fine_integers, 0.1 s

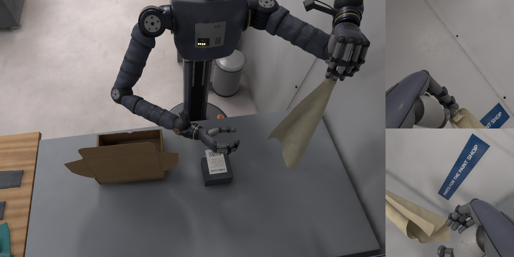R 525 33 275, -2 99 16, 100 0 10, 36, tips 15 22 124, 21 72 125, 4 72 125, -13 73 122, -28 75 109. L 581 206 669, 68 -30 -67, -62 26 -74, 0, tips 10 -40 124, 21 -46 124, 5 -53 125, -12 -47 122, -28 -49 109. Base. Camera 986 -214 1196, -49 9 -87, 14 99 3
52524,3316,27464,-10383,-11665,-13435,3561,1484,2151,12423,2088,7207,12494,382,7218,12500,-1281,7277,12196,-2799,7456,10888,58111,20611,66908,-13906,21118,-9396,0,1045,-4048,12359,2067,-4565,12395,460,-5252,12543,-1234,-4708,12177,-2801,-4905,10910,0,0,0

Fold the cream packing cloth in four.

53386,4860,28072,-9525,-10485,-13638,3581,1495,2130,12425,2086,7211,12492,385,7223,12496,-1278,7281,12192,-2794,7473,10888,57454,20868,67621,-13649,21213,-9598,0,1921,-7253,10718,1810,-2902,11556,493,-4253,12041,-1233,-4782,12176,-2793,-4902,10910,-2,0,3
